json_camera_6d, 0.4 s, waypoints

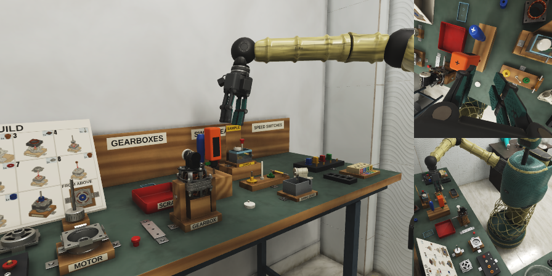R 84 -65 884, -17 99 1, 82 14 55, 40. Base. Camera 315, -3 -99 -14
{"arm": {"position": [0.084, -0.065, 0.884], "rotation": [-0.543, -0.103, 0.833, 0.822, 0.138, 0.553], "gripper": 0.040}, "base": [0.000, 0.000, 0.000]}

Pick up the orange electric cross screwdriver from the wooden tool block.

{"arm": {"position": [0.024, -0.059, 0.860], "rotation": [-0.544, -0.094, 0.834, 0.839, -0.087, 0.537], "gripper": 0.075}, "base": [0.000, 0.000, -0.001]}
